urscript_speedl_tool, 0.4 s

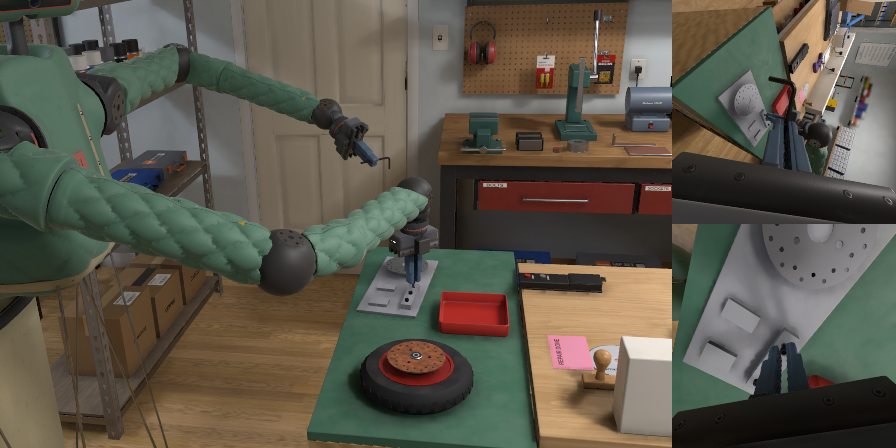R 158 761 1564, 0 100 0, 87 0 50, 9. L 78 558 1872, 58 48 -66, 25 -87 -42, 4. Base. Camera 809, -1 37 93, 100 4 0

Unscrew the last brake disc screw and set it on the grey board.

speedl(in_tool([0.000, 0.001, 0.025, 0.00, 0.00, 0.00]), a=5) # right
rq_move(255) # right
speedl(in_tool([0.000, 0.000, 0.000, 0.00, 0.00, 0.00]), a=5) # left
rq_move(255) # left
set_base([0.000, 0.000, 0.000])
